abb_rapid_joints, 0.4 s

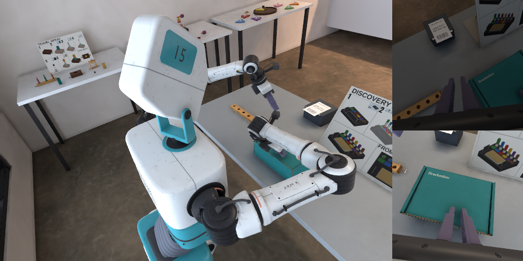R joints 96 17 -97 109 -119 82 90, 499 3 96, 54 6 -84, 11 -99 0, 16. L joints 94 38 -77 83 -99 82 23, 627 183 183, 40 -16 -90, -37 -93 0, 16. Torso joints 342. Base. Camera -114 -547 875, 32 72 -61, 86 -50 -14
T_ROB_R: MoveAbsJ [96.4,16.7,-96.9,109.4,-118.9,82.0,90.1], vmax, fine, tool0;
T_ROB_R: g_MoveTo 16.0;
T_ROB_L: MoveAbsJ [93.5,37.9,-77.1,82.9,-99.2,81.6,23.3], vmax, fine, tool0;
T_ROB_L: g_MoveTo 16.0;
Set_torso [341.8];
Set_base [0.0,0.0,0.0];

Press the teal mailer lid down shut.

T_ROB_R: MoveAbsJ [96.7,16.8,-96.5,109.5,-118.1,82.3,89.8], vmax, fine, tool0;
T_ROB_L: MoveAbsJ [93.4,37.8,-77.1,82.6,-99.2,81.5,23.1], vmax, fine, tool0;
Set_base [-0.1,0.0,0.0];
